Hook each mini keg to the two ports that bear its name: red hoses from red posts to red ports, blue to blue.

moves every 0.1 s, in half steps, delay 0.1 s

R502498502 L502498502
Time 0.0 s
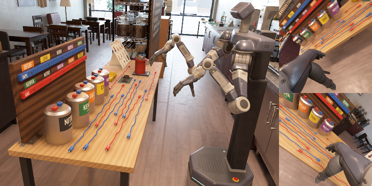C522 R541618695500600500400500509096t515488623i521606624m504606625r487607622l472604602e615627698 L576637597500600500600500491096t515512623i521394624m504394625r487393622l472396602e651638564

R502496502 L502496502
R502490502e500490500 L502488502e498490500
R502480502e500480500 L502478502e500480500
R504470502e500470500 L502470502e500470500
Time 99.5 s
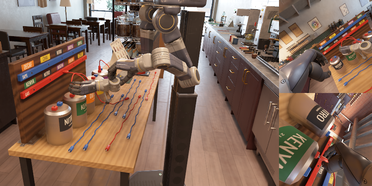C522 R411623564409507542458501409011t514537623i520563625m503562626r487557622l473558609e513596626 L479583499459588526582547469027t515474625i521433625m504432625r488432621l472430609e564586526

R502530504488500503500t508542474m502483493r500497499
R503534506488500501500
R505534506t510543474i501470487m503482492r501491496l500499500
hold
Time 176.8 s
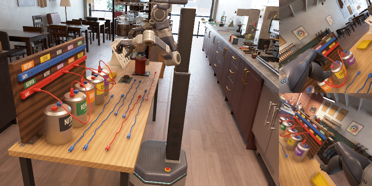C522 R488583755461588473419453465026t515526624i521567625m504567625r488568621l472570609e568590733 L478583621466588533575547453026t515474624i521433626m504433625r488432622l472431610e558591636

B501553526
B501557528
B501560530
B500562531
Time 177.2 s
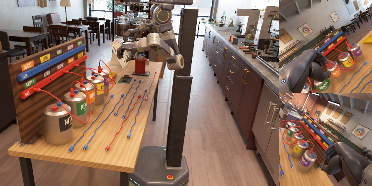C522 R481583729463588470422453459026t515526624i521567625m504567625r488568621l472570609e562590710 L481583594463588530578547459026t515474624i521433626m504433625r488432622l472431610e560591613

B500563532
B501565532
B501566532
B501566532
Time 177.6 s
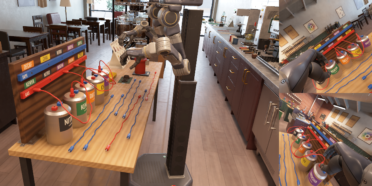C522 R474583688467588466427453451026t515526624i521567625m504567625r488568621l472570609e557590682 L489583554460588526582547468026t515474624i521433626m504433625r488432622l472431610e565591585

B500566533
B500565533
B501564532
B501562530
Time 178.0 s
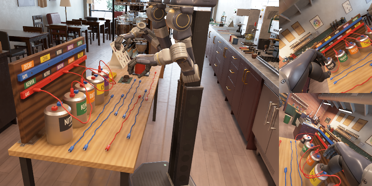C522 R472583650471588463432454443026t515526624i521567625m504567625r488568621l472570609e556590653 L501583518458588522585547476026t515474624i521433626m504433625r488432622l472431610e573591557

B501560529
B500557528
B500554527
B501550525
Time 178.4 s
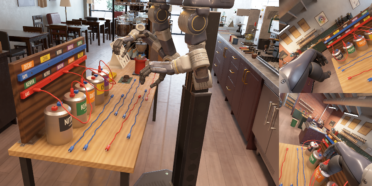C522 R474583616474588461437454437026t515526624i521567625m504567625r488568621l472570609e556590626 L514583487456588518587547484026t515474624i521433626m504433625r488432622l472431610e582591532

B501546523
B501542521
B501537519
B501532516
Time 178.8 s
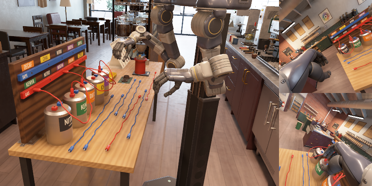C522 R477583593477588459442454433026t515526624i521567625m504567625r488568621l472570609e559590605 L525583467455588516588547490026t515474624i521433626m504433625r488432622l472431610e592591513

B500527513
B500521510
B501515508
B501510505
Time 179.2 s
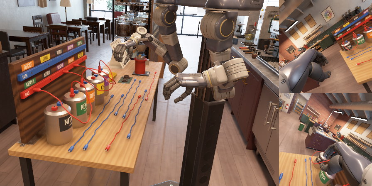C522 R480583577478588458444454431026t515526624i521567625m504567625r488568621l472570609e561590593 L533583453454588514588547493026t515474624i521433626m504433625r488432622l472431610e598591503

hold
hold
hold
hold
